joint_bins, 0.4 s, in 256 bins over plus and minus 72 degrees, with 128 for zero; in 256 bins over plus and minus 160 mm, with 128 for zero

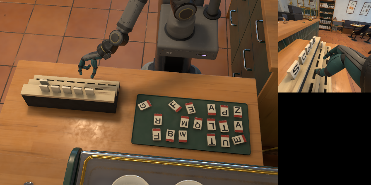R joints 74 20 32 117 74 -24 -15, 405 -389 146, 60 -16 -78, -25 -97 1, 24, tips 12 14 105, 13 65 106, 6 37 62. Torso joints 519. Base. Camera 1171 -79 1334, -51 -6 -86, -10 99 -1

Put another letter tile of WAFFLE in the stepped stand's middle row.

107 119 142 134 169 97 110 78 128 128 128 128 128 128 128 128 128 128 128 128 128
